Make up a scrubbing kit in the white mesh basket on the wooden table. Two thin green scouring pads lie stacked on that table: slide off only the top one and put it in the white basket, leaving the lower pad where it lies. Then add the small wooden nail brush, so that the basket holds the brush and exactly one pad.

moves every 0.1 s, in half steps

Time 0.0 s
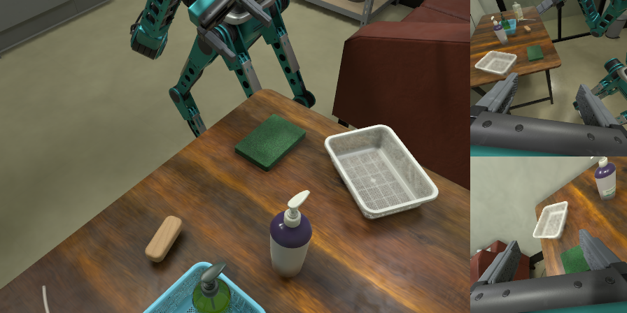C548 R501620433571540442430538440094e433658497 L591607513429545446452525584094e615627600

R500500500500500500460
R504504486507506500460
R512512467519516500460
R522522445532526499460
R531534427543534497460
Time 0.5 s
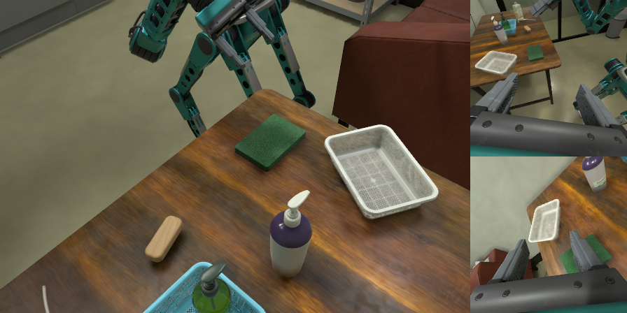C548 R505624424563550441423547458062e434655489 L591607513429545446452525584094e615627600

R537542421549540498462
R538550427550542499500
R537560436552542498500
R537572450550542497500e561488454
R531584477549542498500e555502474
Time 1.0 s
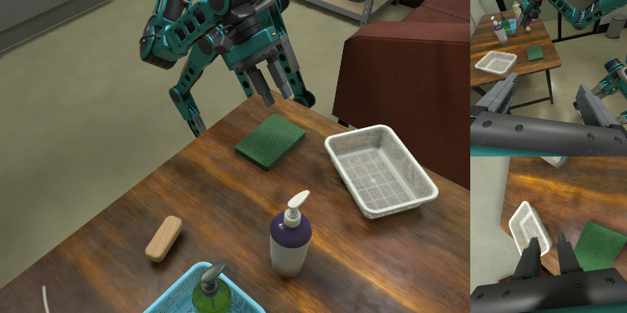C548 R515640407542576450418556515028e446646470 L591607513429545446452525584094e615627600

R522592514552542498500e524500489
R508580539547538497500e491492496
R495562552540532497500e474488500
R490544548532526499500e478494505
R492528538522518500500e485496505
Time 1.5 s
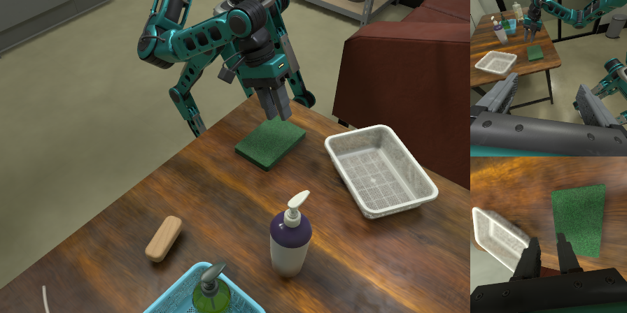C548 R515658417531590470431543558028e446645469 L591607513429545446452525584094e615628600

R496514524513510499500e489496502
hold
hold
R502502497
R516510482
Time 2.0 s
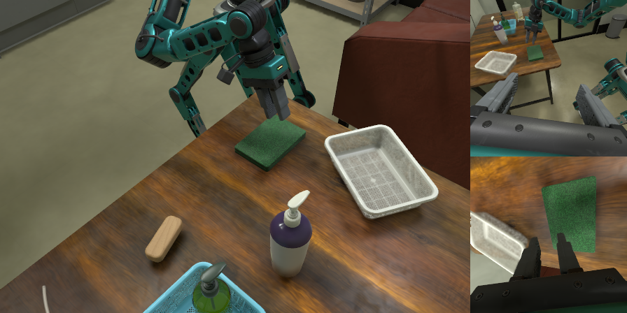C548 R515659419530591473432541561028e444645469 L591607513429545446452525584094e615628600

R532520466
R542532453
R545542453
R535552461
R524556475
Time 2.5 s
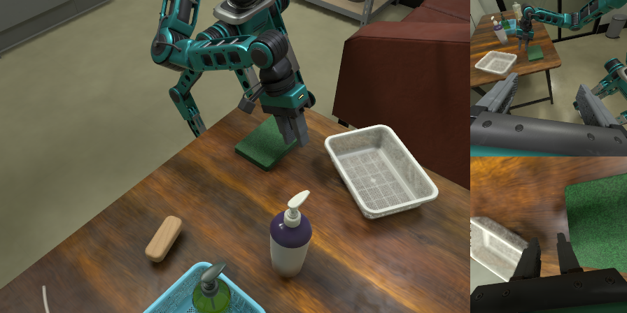C548 R525670408530591473432540561028e454645465 L591608513429545446452525584094e615627600

R513546487
R504532498
R493518507
R484506513
R479500517
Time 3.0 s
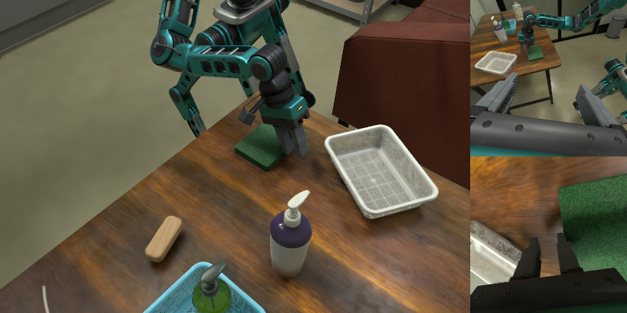C548 R524676409530591473432541561028e453648468 L591607513429545446452525584094e615627600

R477498521
R476498522
R477496521
R485482512
R492468509
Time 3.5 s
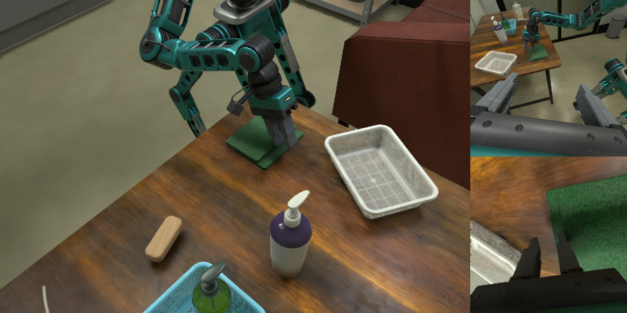C548 R519673414530591472432541561028e446647470 L591607513429545446452525584094e615628600

R482470531494500494500e469504523
R465478561488500485500e436518558
R455486580484498480500e417524591
R452490588483500479500
R454496582481500481500
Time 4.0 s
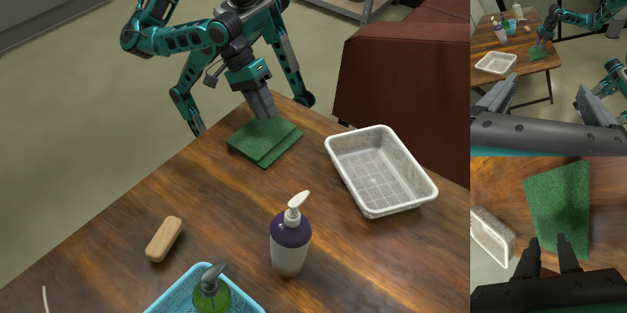C548 R509668432544581461440558555028e430651488 L591607513429545446452525584094e615627600

R460502569484500485500
R470506550490500489500
R480506530493500493500
R490504515
hold
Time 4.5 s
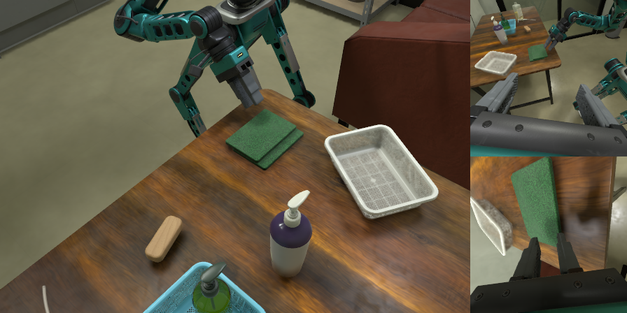C548 R503669442550574455444567549028e421653511 L591607513429545446452525584094e615627600

hold
hold
hold
R503522499
R505542496
R506544494
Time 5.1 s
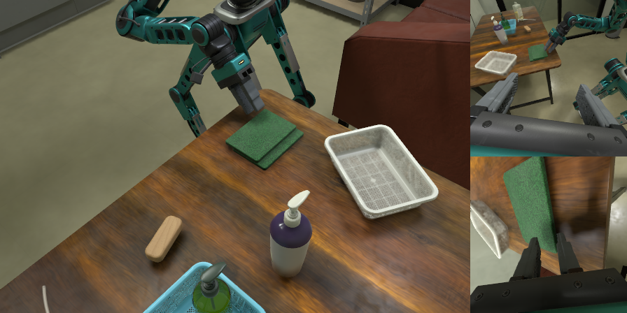C548 R503675442550575455444567550028e422654512 L591608513429545446452525584094e615627600

R507532493
R512518489
R516504487
R513498487e505500477
R509492489e500498481
